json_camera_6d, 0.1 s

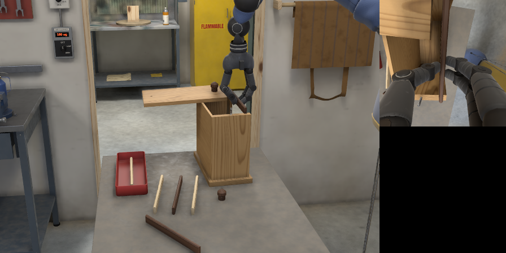R 175 -100 1781, 3 92 39, 98 -10 15, 5, tips 0 -14 176, 15 13 178, -15 13 178. Base. Camera 797, -1 -94 -34
{"arm": {"position": [0.175, -0.100, 1.781], "rotation": [-0.179, -0.375, 0.910, 0.983, -0.096, 0.154], "gripper": 0.005, "thumb": [0.000, -0.014, 0.176], "index": [0.015, 0.013, 0.178], "middle": [-0.015, 0.013, 0.178]}, "base": [0.000, 0.000, 0.000]}

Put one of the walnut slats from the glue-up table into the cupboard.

{"arm": {"position": [0.176, -0.095, 1.780], "rotation": [-0.179, -0.376, 0.909, 0.984, -0.094, 0.154], "gripper": 0.000, "thumb": [0.000, -0.001, 0.170], "index": [0.015, 0.001, 0.173], "middle": [-0.015, 0.003, 0.174]}, "base": [0.000, 0.000, 0.000]}
